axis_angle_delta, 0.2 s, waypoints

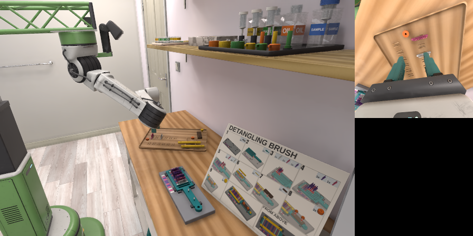R 650 115 83, 0 -1 -100, 58 82 0, 50. Base. Camera 412 -997 620, 30 87 -38, 94 -34 -4

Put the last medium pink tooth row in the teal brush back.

position: -0.7 2.9 -1.2; rotation: 0.06 0.06 1.00 3.5
base: 0.0 0.0 0.0
